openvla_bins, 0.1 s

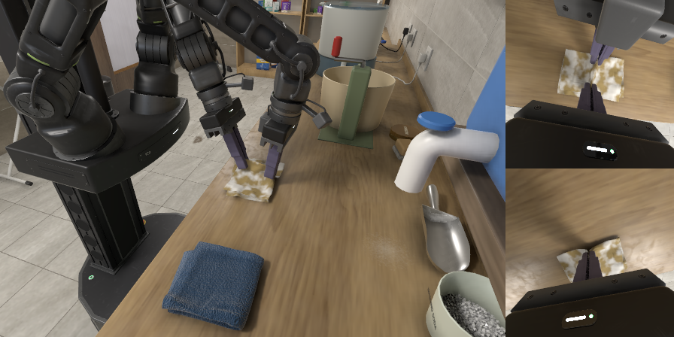R 43 7 658, -14 77 62, -40 53 -75, 3. L -24 -15 679, 35 84 41, -40 53 -75, 2. Camera 1296, 2 -82 -58

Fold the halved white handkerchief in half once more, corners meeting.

126 115 119 127 135 133 6 127 114 120 128 134 133 3
